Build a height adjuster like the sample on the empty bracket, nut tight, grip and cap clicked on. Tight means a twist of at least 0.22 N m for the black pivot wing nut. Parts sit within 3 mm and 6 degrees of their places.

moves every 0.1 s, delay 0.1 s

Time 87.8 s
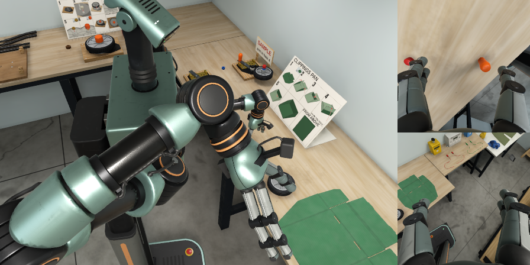C545 R537614317557573462465480409126t500425646i512574647m488574647e442597294 L567770508500600500437500422126t500575645i512426646m488426646e489711492

hold
hold
hold
hold
L503499493498500497500
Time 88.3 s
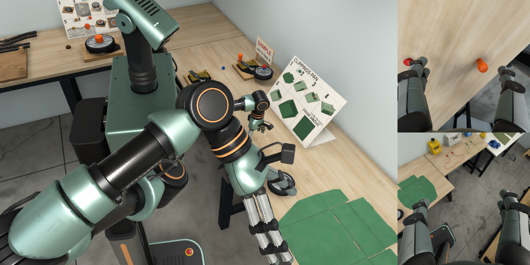C545 R537614315557573463465481408126t500425646i512574647m488574647e442597294 L567769506500600500437500422126t500575645i512426646m488426646e489711492

L507498482495499493500
L511498470492498489500
L516498461490498485500
L519498457489498483500
L520498454487498482500
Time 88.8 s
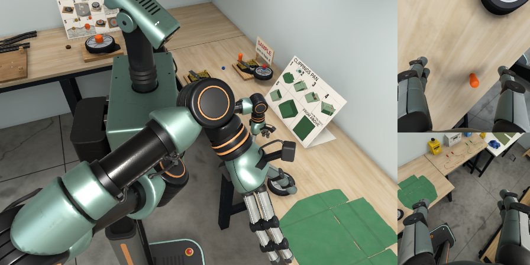C545 R537614315557573463465481408126t500425646i512574647m488574647e442597294 L574769492518598488439501421126t500575645i512426646m488426646e484714486

L520498453487498482500
L521498453487498482500
L520499455487498483500
L518500460488499485500
L513502469491499488500
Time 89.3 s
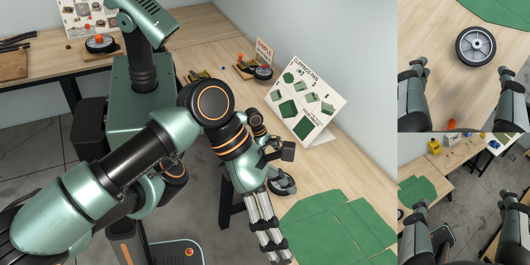C545 R537614315557573463465481408126t500425646i512574647m488574647e442597294 L585768469546583469443501418126t500575645i512426646m488426646e480716476

L508505479494499492500
L504507489496500495500
L501506498
L499504501
hold
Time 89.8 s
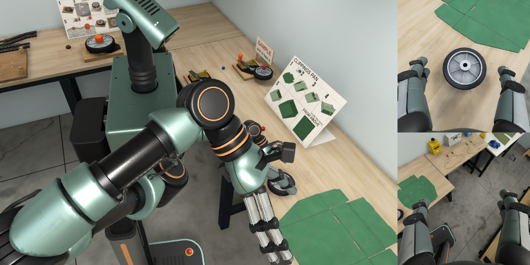C545 R537614315557573463465481408126t500425646i512574647m488574647e442597294 L590771458556573461443500418126t500575645i512426646m488426646e479717471

hold
hold
L500509497
L502519495
L503521494
L504519495
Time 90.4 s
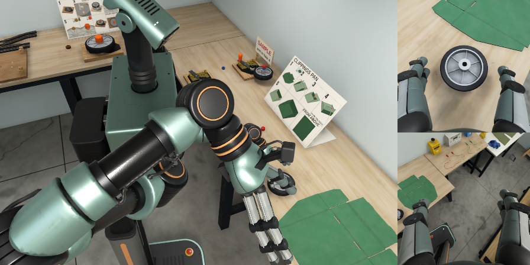C545 R537614315557573463465481408126t500425646i512574647m488574647e442597294 L591776456556573461443500418126t500575645i512426646m488426646e481716470

L504517496
L503516497t500495500i500505500m500505500
L502511499i500506500
L501506500t500495500i500505500m500505500
Lt500496500i500505500m500505500
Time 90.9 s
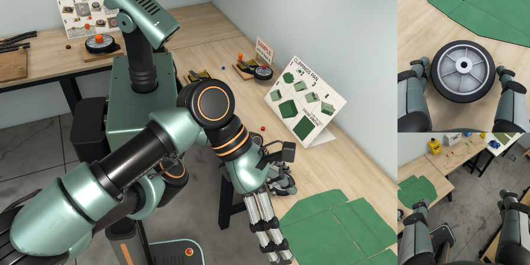C545 R537614315557573463465481408126t500425646i512574647m488574647e442597294 L593785455556573461443500418122t500570646i512431647m488431647e486715470

Lt500496500i500505500m500505500
Li500505500m500505500
Lt500501500i500501500m500501500
Lt500490503i500507502m500508502
L499499500t500478504i500515503m500516503
Lt500470503i500522503m500523503
hold
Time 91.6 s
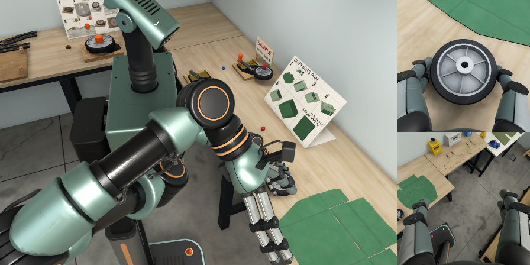C545 R537614315557573463465481408126t500425646i512574647m488574647e442597294 L593785454556573461443500418113t500566646i512437647m488436647e486715470

Lt500470502i500524502m500524502
L499499501
L499494501m500525502
L499487501
L500477500
L498470501
L496465505500498501500
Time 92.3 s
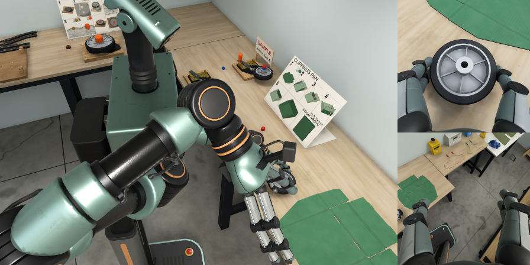C545 R537614315557573463465481408126t500425646i512574647m488574647e442597294 L593778454556573461443500418112t500565646i512437647m488436647e483716469

L494462511500496502500
L490466523500493504500
L485471535500489506500
L480478544500485508500
L478484548500483508500
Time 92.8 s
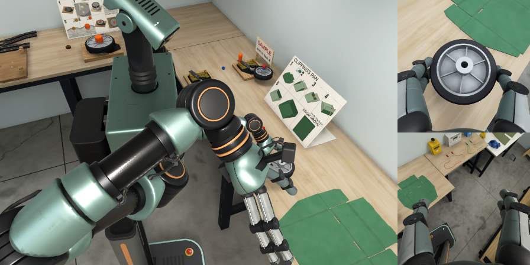C545 R537614315557573463465481408126t500425646i512574647m488574647e442597294 L588761466555577469456496411112t500565646i512437647m488436647e476717476

L477490549500483508500
L477492550501483508500
L478494550501482507500
L478496550501482506500
L477497550501482506500
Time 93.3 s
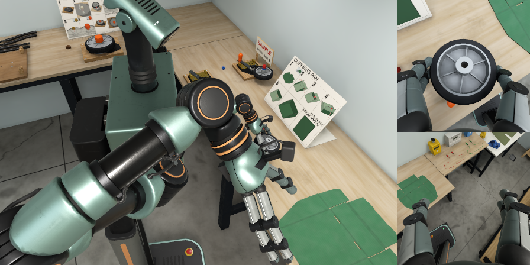C545 R537614315557573463465481408126t500425646i512574647m488574647e442597294 L576757494551585488488493401112t500565646i512437647m488436647e467714495

L477497551502481505500
L478497550502481504500
L478497550502481504500
L477496550502481504500
L477497550503481503500
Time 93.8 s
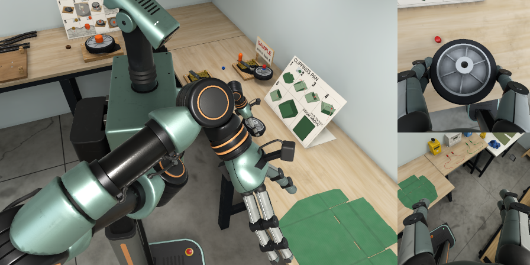C545 R537614315557573463465481408126t500425646i512574647m488574647e442597294 L566756519545589505520496402112t500565646i512437647m488436647e460706512

L478497550503481502500
L477497549503481502500
L478496549504481501500
L478497549504481500500
L478497549504481500500
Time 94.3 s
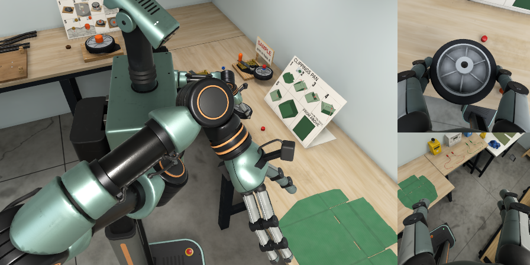C545 R537614316557573463465481408126t500425646i512574647m488574647e442597294 L552755551535590527557503418112t500565646i512437647m488436647e453690530

L478497549505481499500
L477497549505481498500
L477497549505482498500
L477496550506482498500
L478496550506482497500
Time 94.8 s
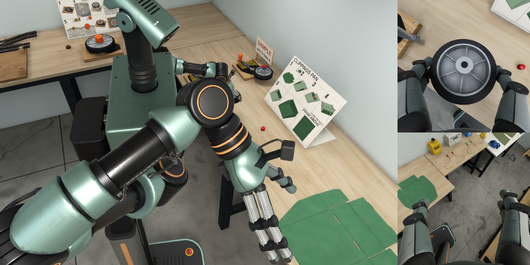C545 R537614316557573463465481408126t500425646i512574647m488574647e442597294 L542754576525587543580506440112t500565646i512437647m488436647e452681537

L479497548506482497500
L479497548507482496500
L477497549508482495500
L478497549508483495500
L480498544507485496500
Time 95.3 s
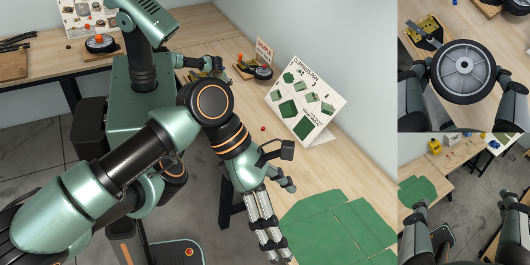C545 R537614316557573463465481408126t500425646i512574647m488574647e442597294 L530753604514579559596505472112t500565646i512437647m488436647e454678539

L484500536506487496500
L489505524505491497500
L494509510503496499500
L498506502
hold
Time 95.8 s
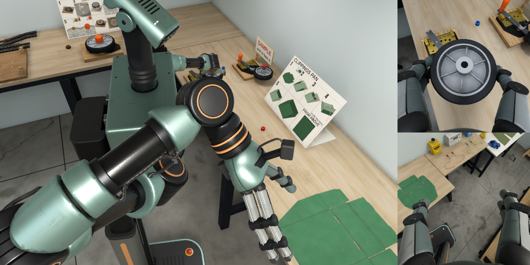C545 R537614316557573463465481408126t500425646i512574647m488574647e442597294 L522756622505573568600500492112t500565646i512437647m488436647e461684536

hold
hold
hold
hold
L500498498
L500497498
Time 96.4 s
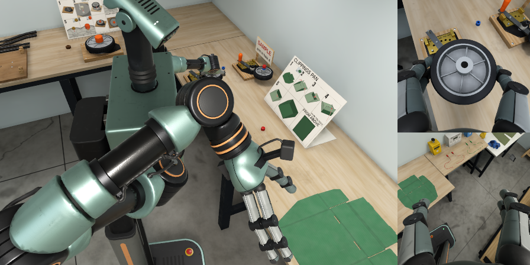C545 R537614316557573463465481408126t500425646i512574647m488574647e442597294 L522756622505573568600500492112t500565646i512437647m488436647e461684536

hold
hold
hold
Lt500472502m500526503
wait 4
L499499499500500499500
L499501500
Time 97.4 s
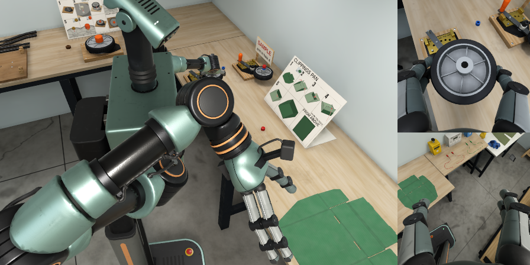C545 R537614316557573463465481408126t500425646i512574647m488574647e442597294 L522756621506573568600500492112t500565646i512437647m488436647e461684536

L499503500
L500503500500500499500
L500503500
L500503499
L500503498
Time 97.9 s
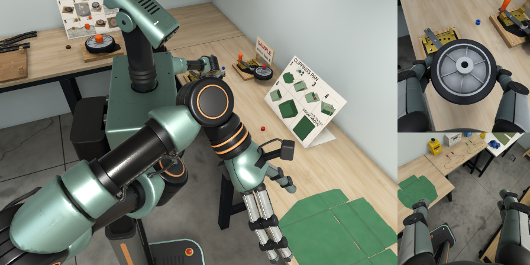C545 R537614316557573463465481408126t500425646i512574647m488574647e442597294 L522759622506573568600499492112t500565646i512437647m488436647e462685535

L499503499
L499503499
L499503499
L499504499
L499504499
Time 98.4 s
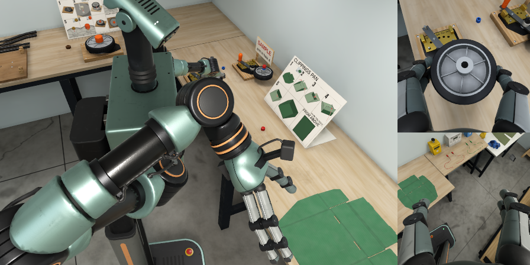C545 R537614316557573463465481408126t500425646i512574647m488574647e442597294 L522761622506573568600499492112t500566646i512437647m488436647e464687534

L500503499
L499505499
L500505500
L500504500
L499503499
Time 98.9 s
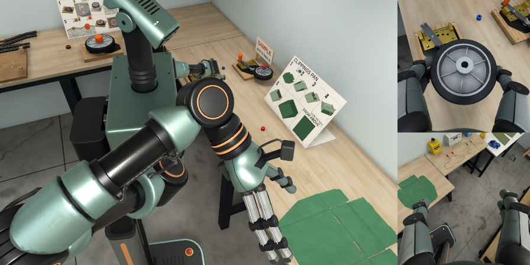C545 R537614316557573463465481408126t500425646i512574647m488574647e442597294 L522764622506573568600499492112t500566646i512437647m488436647e465688533

hold
hold
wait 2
L499504500t500476502i500520502m500521502
L499511500t500490502i500508502m500509502
L498514499t500501500i500499500m500499500
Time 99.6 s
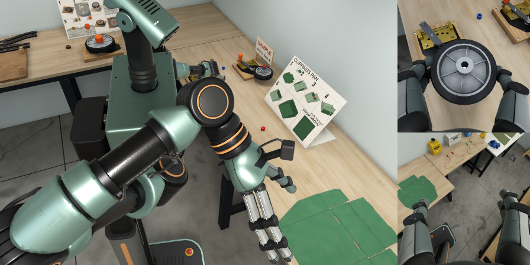C545 R537614316557573463465481408126t500425646i512574647m488574647e442597294 L522766622506573568600499492112t500566646i512437647m488436647e468690531

L499514499t500501500i500498500m500498500
L499514500t500502500i500497500m500497500
L499513500t500503500i500496500m500496500
L499508500t500505501i500492500m500493500
L499505498m500494500
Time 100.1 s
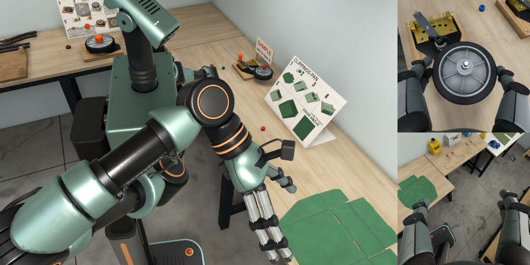C545 R537614316557573463465481408126t500425646i512574647m488574647e442597294 L522774622506573568600499492122t500571645i512432647m488431647e476692528

L499502498t500503500
L499501499i500499500
Lt500501499
hold
hold
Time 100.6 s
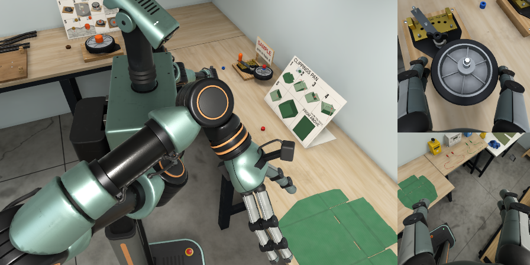C545 R537614316557573463465481408126t500425646i512574647m488574647e442597294 L522776622506573568600499492126t500575645i512426647m488426647e477692528

hold
L499498499
L499495500t500495501i500504500m500504500
L499485500t500487501i500512500m500512500
L500476499t500488500
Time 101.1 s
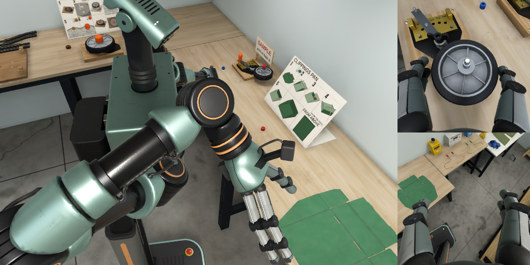C545 R537614316557573463465481408126t500425646i512574647m488574647e442597294 L522774622506573568600499492126t500572646i512429647m488429647e476692528

L500476493500502500500i500510499m500510499
L503479485499505500500t500507500i500510500m500497500
L506486471498510500500t500509500i500511500
L510493458497514500500i500512500
L511498450496516501500i500511499
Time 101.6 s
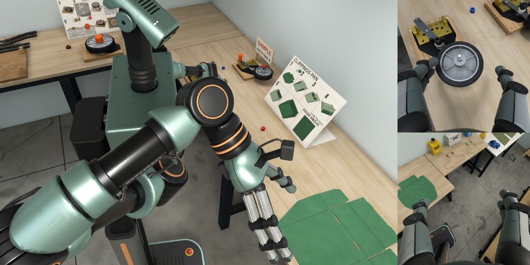C545 R537614316557573463465481408126t500425646i512574647m488574647e442597294 L525764610515574565598499479113t500571646i512449647m488433647e456687533

L512499447496517501500i500511494
L513500448497518500500i500512488m500499500
L513501448498518500500i500512486
L513501448498518499500t500485502i500503503m500508502
L513501447498518499500t500493500i500498501m500503500
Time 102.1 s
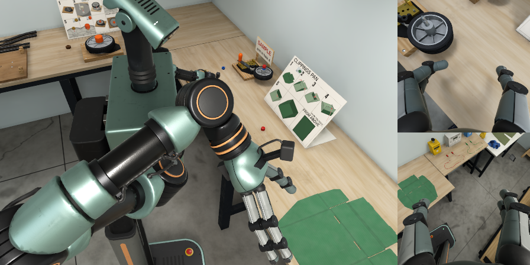C545 R537614316557573463465481408126t500425646i512574647m488574647e442597294 L531765584532577555587498451105t500571646i512467634m488432647e446683534

L513501447499518499500t500488499i500503495m500510499
L513501448500518498500t500489498i500502493m500508498
L512501449500518498500t500487499i500502494m500510499
L512502449500518498500t500488500i500501498m500512500
L513502448501518497500t500490497m500513498
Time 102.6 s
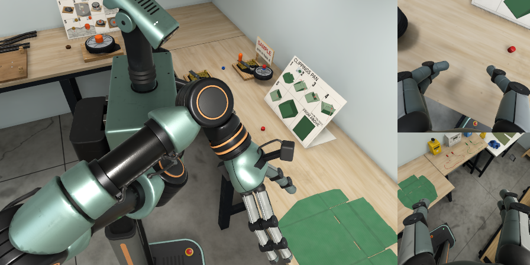C545 R537614315557573463465481408126t500425646i512574647m488574647e442597294 L539766553552576539563496423074t500549645i512468631m488448646e437688527

L513501448502517497500t500491494m500513494
L513501448502517497500t500492490m500513487
L513501449502517496500t500490487m500511486
L512501448502518495500t500487493i500504498m500503501
L511501449503517495500t500488499i500509497m500506504
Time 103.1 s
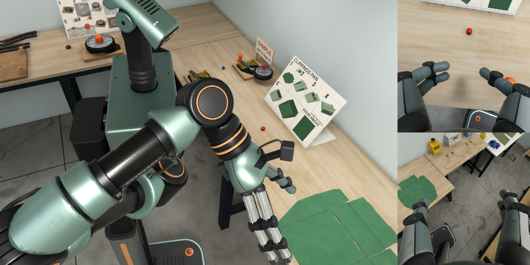C545 R537614315557573463465481408126t500425646i512574647m488574647e442597294 L547767524567571523535497406047t500532632i512470631m488467634e432700510

L510502450503516495500t500503502i500499500m500502496
L511502452503516495500t500505497m500500493
L509504463503513495500t500504496m500498494
L507507474502509496500t500499499i500501499m500499501
L505508487t500492499i500507498m500505501
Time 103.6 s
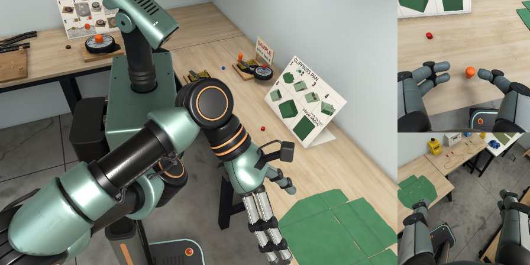C545 R537614315557573463465481408126t500425646i512574647m488574647e442597294 L552769501577563509511501401046t500532630i512470630m488468632e431708491

L503508496500502500500t500501500i500501500m500500499
L501505500t500496497i500502500m500504497
Lt500504499i500495501m500498498
L500500501i500496501
hold
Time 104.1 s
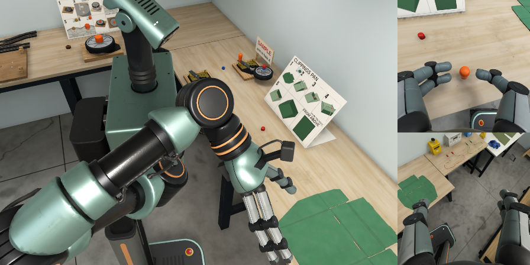C545 R537614315557573463465481408126t500425646i512574647m488574647e442597294 L553771500577563508509501400044t500531629i512470630m488470630e433709489

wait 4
L500500501
hold
L499500501
hold
hold
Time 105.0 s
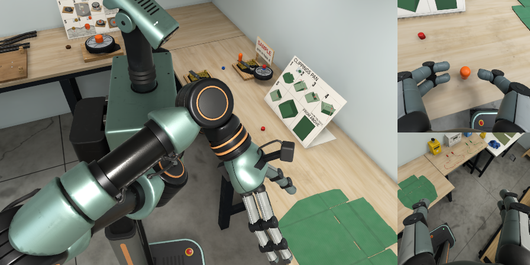C545 R537614315557573463465481408126t500425646i512574647m488574647e442597294 L553771500577563508509501400046t500532629i512469631m488469630e433709490

L503510500
L506521499
L507523499499500500500
L507520500t500497500i500504500m500504500
L506518501i500505500m500505500
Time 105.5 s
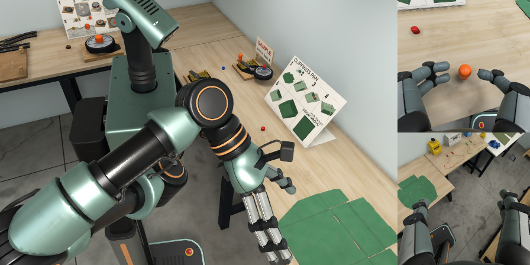C545 R537614315557573463465481408126t500425646i512574647m488574647e442597294 L556781500577563507509500400045t500532629i512470631m488470630e438712486

L506516501t500494500i500505500
L504512501t500495500i500505500m500505500
L502507501t500496500i500505500m500505500
L501503500t500497500i500505500m500505500
Li500505500m500505500
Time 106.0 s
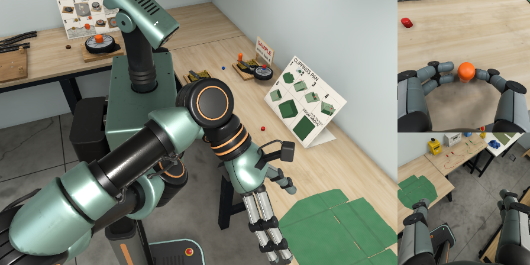C545 R537614315557573463465481408126t500425646i512574647m488574647e442597294 L558786500577563507509500400032t500525629i512477631m488477630e442714485

Lt500497500i500505500m500505500
Lt500497500i500505500m500504500
Lt500496500i500505500m500505500
Lt500496500i500505500m500504500
Lt500496500i500505500m500504500
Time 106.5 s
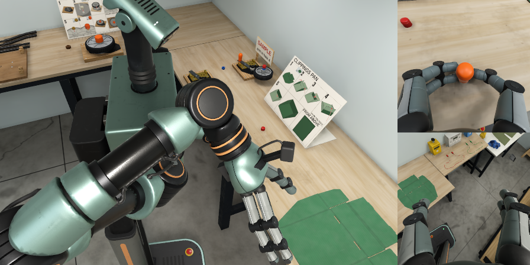C545 R537614315557573463465481408126t500425646i512574647m488574647e442597294 L558786500577564507509500400020t500521630i512484631m488484630e443714485

Lt500500499i500501499m500501500
Lt500497498i500503498m500502499
L500499501t500494496i500505497m500504498
L500494501t500492496i500506497m500505497
L500486500t500492497i500507497m500507497
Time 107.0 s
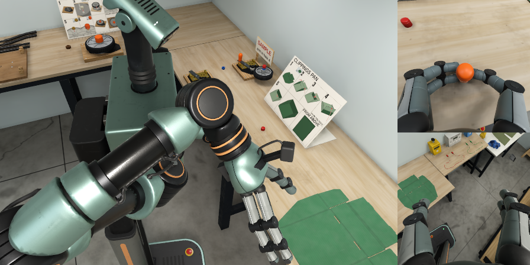C545 R537614315557573463465481408126t500425646i512574647m488574647e442597294 L558785500577563507509500400018t500520629i512485630m488485630e442714485

L499475500
L499464500
L499460500
L500460500
L500460501
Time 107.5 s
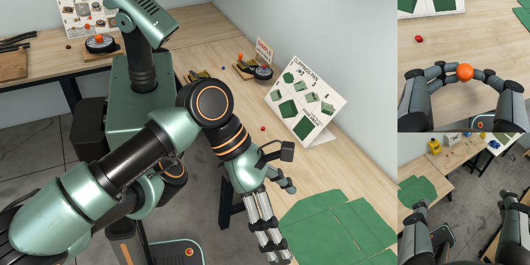C545 R537614315557573463465481408126t500425646i512574647m488574647e442597294 L558767500577564507509500400017t500519629i512486630m488485630e436710490

L500463501
L500477500
L500491500
hold
L500500500
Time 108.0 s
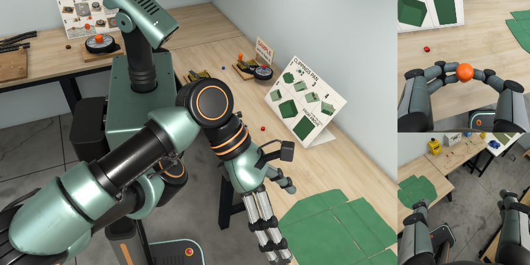C545 R537614315557573463465481408126t500425646i512574647m488574647e442597294 L558757500577564507509500400017t500519629i512486630m488485630e434708495

hold
hold
B499502499
B498509498
B496520496
B494531494
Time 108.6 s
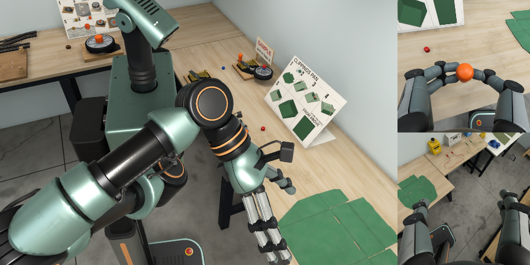C545 R536614315557573463464481408126t500425646i512574647m488574647e441597295 L558757501577564507509500400017t500519629i512486630m488485630e434708497

B492540492
B491549490
B489556489
B488559488
B488563487
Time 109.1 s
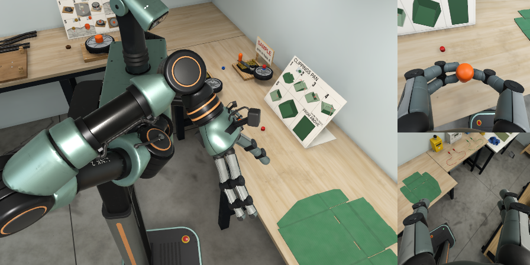C545 R524614339555573460461481410126t500425646i512574647m488574647e427597325 L552757523577564504505500400017t500519629i512486630m488485630e428708526

B488564486
B488564487
B488562487
B488560488
B489555489
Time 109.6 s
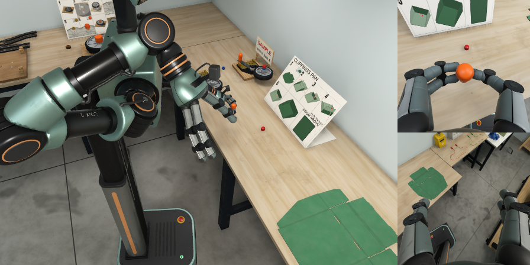C545 R511614367554573458457481412126t500425646i512574647m488574647e415597353 L548757549577563500501500400017t500519629i512486630m488485630e424708554

B491548490
B493539492
B494531494
B496519496
B498509498
